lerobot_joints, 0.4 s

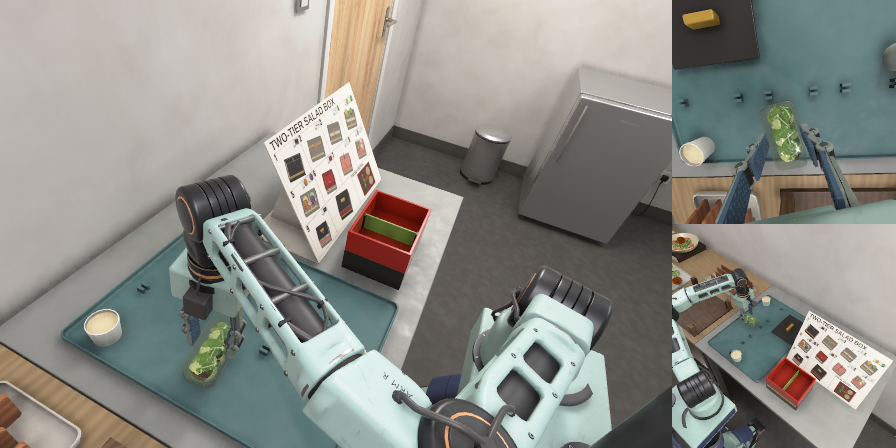R joints -75 77 -100 100 79 93 54, 500 207 87, 9 1 -100, -98 -16 -9, 54. Torso joints 302. Base. Camera 229 491 663, 24 -73 -64, -90 -41 12
{"j1.pos": -75.1, "j2.pos": 77.2, "j3.pos": -99.9, "j4.pos": 99.9, "j5.pos": 78.5, "j6.pos": 93.3, "j7.pos": 54.0, "grip.pos": 39, "t1.pos": 302.5, "forward.pos": 0.0, "left.pos": 0.0, "turn_left.pos": 0.0}

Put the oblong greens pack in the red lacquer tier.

{"j1.pos": -74.2, "j2.pos": 71.7, "j3.pos": -104.3, "j4.pos": 103.9, "j5.pos": 72.7, "j6.pos": 95.7, "j7.pos": 36.7, "grip.pos": 32, "t1.pos": 301.7, "forward.pos": -0.1, "left.pos": 0.0, "turn_left.pos": 0.0}
